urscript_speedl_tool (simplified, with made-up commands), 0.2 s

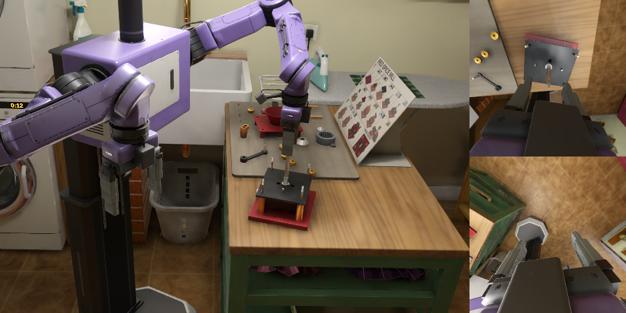R -165 543 828, 0 100 0, -62 0 -78, 94. L 178 647 1264, 0 100 0, -26 0 -97, 62. Base. Camera 851, 2 48 88, 100 -4 0

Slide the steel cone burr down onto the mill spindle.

right: speedl(in_tool([0.000, 0.000, 0.000, 0.00, 0.00, 0.00]), a=5)
right: rq_move(0)
left: speedl(in_tool([0.005, -0.161, -0.059, 0.02, -0.22, 0.50]), a=5)
left: rq_move(87)
set_base([0.000, 0.000, 0.00])
